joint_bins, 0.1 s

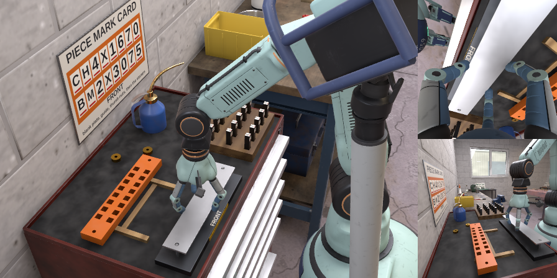R joints -17 -2 126 -2 47 18, 318 102 62, 0 2 -100, 100 0 0, 70, tips 0 -44 148, 35 24 147, -35 24 147. Torso joints 266. Base. Camera -55 838 933, 32 -70 -64, -92 -40 -2

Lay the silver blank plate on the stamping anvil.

130 128 129 131 126 124 99 128 128 128 128 128 128 128 128 128 128 128 128 128
